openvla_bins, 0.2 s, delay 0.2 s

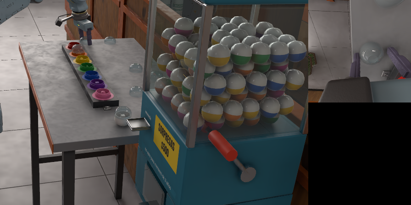R -305 -277 2106, 4 86 50, 56 40 -73, 60. Base. Camera 703, 8 -90 -43

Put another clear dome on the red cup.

128 128 128 128 128 128 166 128 128 128
